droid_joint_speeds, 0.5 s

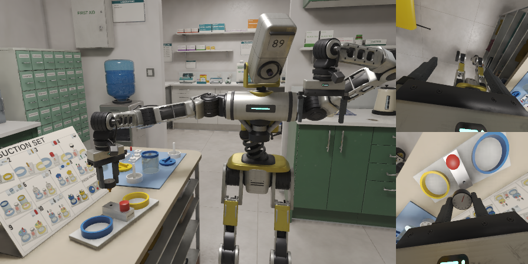R joints 75 60 -62 64 -104 100 -60, 493 -490 122, -1 0 -100, 87 -50 0, 42. L joints 140 44 -108 106 128 -98 59, 360 182 333, 0 0 -100, 0 -100 0, 110. Torso joints 424. Base. Camera 1291 -10 520, -95 -20 -25, -21 98 -1

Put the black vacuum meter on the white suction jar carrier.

[-0.03, -0.10, -0.02, -0.14, -0.02, -0.08, -0.02, 0.70, 0.00, 0.00, 0.00, 0.00, 0.00, 0.00, 0.00, 0.00, 0.000, 0.000, 0.000, 0.000]
